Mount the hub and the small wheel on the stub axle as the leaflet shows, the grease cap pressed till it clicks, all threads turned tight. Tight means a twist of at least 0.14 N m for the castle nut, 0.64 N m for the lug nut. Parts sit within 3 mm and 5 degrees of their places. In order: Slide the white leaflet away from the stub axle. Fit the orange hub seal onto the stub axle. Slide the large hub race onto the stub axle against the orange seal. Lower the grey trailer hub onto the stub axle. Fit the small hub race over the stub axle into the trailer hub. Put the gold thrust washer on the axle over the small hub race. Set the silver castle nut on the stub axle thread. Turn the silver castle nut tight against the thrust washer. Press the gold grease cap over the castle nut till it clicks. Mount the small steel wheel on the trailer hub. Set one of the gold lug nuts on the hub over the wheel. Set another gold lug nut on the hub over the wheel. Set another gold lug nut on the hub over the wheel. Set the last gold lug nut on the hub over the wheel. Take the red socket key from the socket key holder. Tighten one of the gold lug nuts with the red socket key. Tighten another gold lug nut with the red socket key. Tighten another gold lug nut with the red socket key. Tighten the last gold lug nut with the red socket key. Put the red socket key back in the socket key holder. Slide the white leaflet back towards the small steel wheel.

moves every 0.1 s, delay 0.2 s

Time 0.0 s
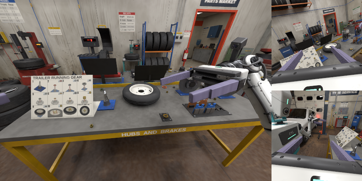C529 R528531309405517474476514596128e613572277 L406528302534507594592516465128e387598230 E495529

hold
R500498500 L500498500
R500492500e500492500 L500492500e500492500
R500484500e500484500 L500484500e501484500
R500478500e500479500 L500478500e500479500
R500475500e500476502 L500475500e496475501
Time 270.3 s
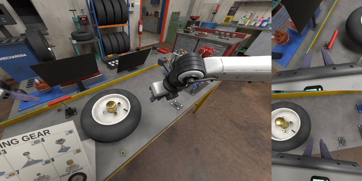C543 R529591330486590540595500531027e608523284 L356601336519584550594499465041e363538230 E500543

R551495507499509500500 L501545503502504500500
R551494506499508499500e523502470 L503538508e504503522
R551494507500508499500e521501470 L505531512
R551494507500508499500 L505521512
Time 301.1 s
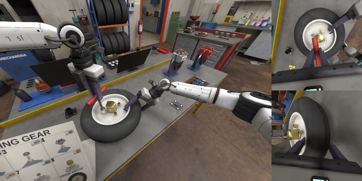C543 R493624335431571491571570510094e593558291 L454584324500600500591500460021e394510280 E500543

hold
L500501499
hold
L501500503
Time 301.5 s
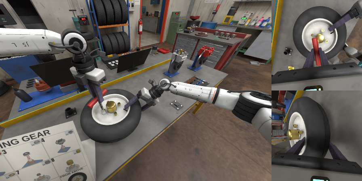C543 R494624335431571491571570510094e593558291 L455587324500600500591500459040e394512280 E500543

L507498517
L514497531
L518498541
L521499540501500500460
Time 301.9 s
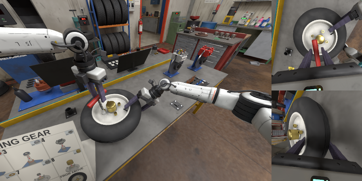C543 R494624335431572491571570510094e593558292 L457586329500600500591500460040e400512284 E500543

L527500513
L531500481e511492502
L521499461e495488493
L505500454e483491488
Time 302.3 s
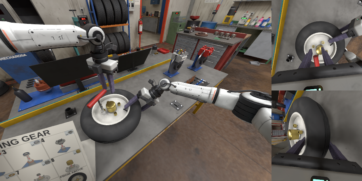C543 R493624335431572491571570510094e593558291 L467586339500600500591500459040e411512290 E500543

L489500456e473494483
L478500461e467497479
L470500470e466501477
L465500480e467504476
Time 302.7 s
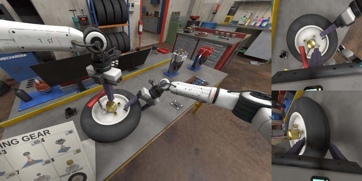C543 R493624335431572491571570510094e593558291 L469586323500600501591501459000e404509286 E500543

L461500491499497500500
L461500502499493500500
L467500515499492500500
L474500527499492500500
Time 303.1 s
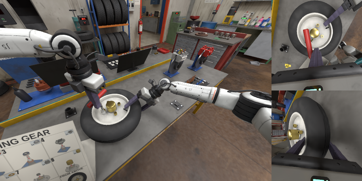C543 R493624335431572491571570510094e593558292 L455586313500600501592500461000e390510275 E500543

L487500534500492501500
L500500537500492501500
L516500534500492500500
L527500528501492500500e530494523
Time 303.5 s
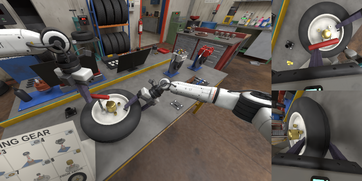C543 R494624335431572491571570510094e593558292 L444586326500600500597500474000e390513276 E500543

L534500514501493501500
L537500499501492500500
R499499500500500501500 L535500485501492499500
L527500473501492500500
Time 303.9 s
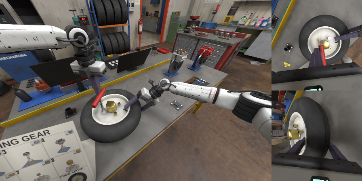C543 R493624335431571491571570510094e593558291 L454586335499600499599500484000e400511284 E500543

L513500465501492500500
L499500462500493499500
L484499466499493499500
L473500473499492500500e472498477
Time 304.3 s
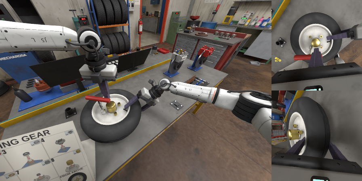C543 R493624335431571491571570510094e593558291 L465586325499600501600501497000e402508284 E500543

L466500487499492500500e473501477
L463500500499492500500e476506480
L466500515499492500500e484507488
L473500526500492500500
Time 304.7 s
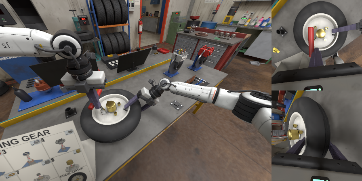C543 R493624335431572491571570510094e593558292 L453586314501600501599499510000e388509273 E500543

L487500534500492501500
L500500538500493501500
L515500535500493501500
L526500526501492500500
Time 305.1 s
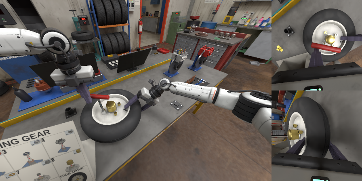C543 R494624335431572491571570510094e593558292 L444586323501600500598499521000e388511274 E500543

L534500513501492500500
L538500501501492500500
L536499486501492500500e517490506
L527500473501492500500e507488498
